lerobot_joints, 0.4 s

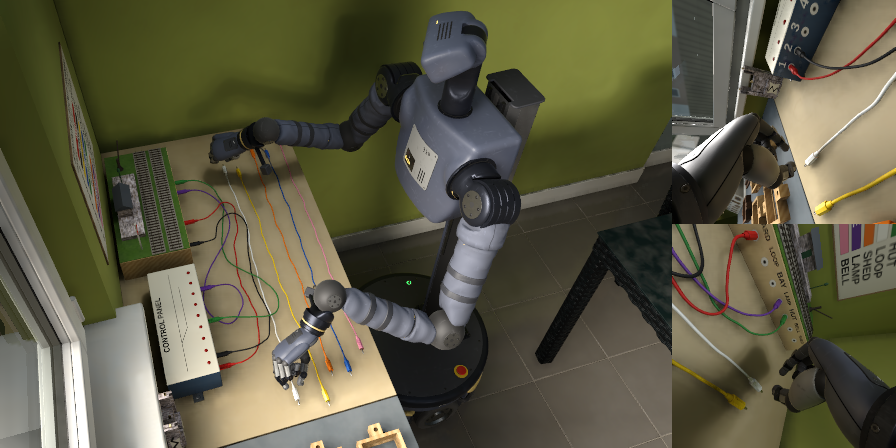R joints 7 27 2 114 -5 -81 -5, 511 -436 63, 2 -56 -83, 100 -4 6, 7, tips 15 31 124, 15 63 125, 7 43 74, -10 40 66, -21 39 60. L joints 18 20 -15 109 -12 -85 0, 563 314 60, 8 54 -84, -100 7 -5, 9, tips 15 -30 124, 16 -64 126, 6 -44 74, -10 -40 66, -21 -39 59. Torso joints 682. Base. Camera 798 962 1413, -29 -59 -76, -92 38 5
{"right_j1.pos": 6.6, "right_j2.pos": 27.0, "right_j3.pos": 2.1, "right_j4.pos": 114.1, "right_j5.pos": -4.8, "right_j6.pos": -80.8, "right_j7.pos": -4.6, "right_grip.pos": 8, "right_thumb_x.pos": 15.3, "right_thumb_y.pos": 30.9, "right_thumb_z.pos": 123.8, "right_index_x.pos": 15.5, "right_index_y.pos": 63.1, "right_index_z.pos": 125.2, "right_middle_x.pos": 6.5, "right_middle_y.pos": 43.5, "right_middle_z.pos": 74.1, "right_ring_x.pos": -10.0, "right_ring_y.pos": 40.3, "right_ring_z.pos": 65.8, "right_little_x.pos": -21.4, "right_little_y.pos": 38.7, "right_little_z.pos": 59.9, "left_j1.pos": 17.8, "left_j2.pos": 19.8, "left_j3.pos": -15.4, "left_j4.pos": 108.8, "left_j5.pos": -11.6, "left_j6.pos": -85.3, "left_j7.pos": 0.1, "left_grip.pos": 9, "left_thumb_x.pos": 15.0, "left_thumb_y.pos": -30.2, "left_thumb_z.pos": 123.9, "left_index_x.pos": 15.7, "left_index_y.pos": -63.6, "left_index_z.pos": 125.9, "left_middle_x.pos": 6.5, "left_middle_y.pos": -43.9, "left_middle_z.pos": 74.2, "left_ring_x.pos": -9.7, "left_ring_y.pos": -40.2, "left_ring_z.pos": 65.9, "left_little_x.pos": -21.5, "left_little_y.pos": -38.6, "left_little_z.pos": 59.3, "t1.pos": 682.5, "forward.pos": 0.0, "left.pos": 0.0, "turn_left.pos": 0.0}

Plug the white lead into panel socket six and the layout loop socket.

{"right_j1.pos": 6.1, "right_j2.pos": 27.1, "right_j3.pos": 3.4, "right_j4.pos": 113.7, "right_j5.pos": -4.4, "right_j6.pos": -81.0, "right_j7.pos": -4.2, "right_grip.pos": 8, "right_thumb_x.pos": 15.7, "right_thumb_y.pos": 31.3, "right_thumb_z.pos": 124.2, "right_index_x.pos": 15.4, "right_index_y.pos": 63.0, "right_index_z.pos": 125.2, "right_middle_x.pos": 6.5, "right_middle_y.pos": 43.6, "right_middle_z.pos": 73.5, "right_ring_x.pos": -10.0, "right_ring_y.pos": 40.5, "right_ring_z.pos": 65.0, "right_little_x.pos": -21.2, "right_little_y.pos": 38.7, "right_little_z.pos": 59.9, "left_j1.pos": 17.8, "left_j2.pos": 19.3, "left_j3.pos": -15.2, "left_j4.pos": 108.5, "left_j5.pos": -13.2, "left_j6.pos": -86.0, "left_j7.pos": 1.6, "left_grip.pos": 9, "left_thumb_x.pos": 15.1, "left_thumb_y.pos": -29.8, "left_thumb_z.pos": 124.2, "left_index_x.pos": 15.6, "left_index_y.pos": -63.5, "left_index_z.pos": 125.8, "left_middle_x.pos": 5.7, "left_middle_y.pos": -44.2, "left_middle_z.pos": 73.8, "left_ring_x.pos": -9.8, "left_ring_y.pos": -40.1, "left_ring_z.pos": 65.9, "left_little_x.pos": -21.3, "left_little_y.pos": -38.6, "left_little_z.pos": 59.3, "t1.pos": 682.5, "forward.pos": 0.2, "left.pos": 0.0, "turn_left.pos": 0.0}
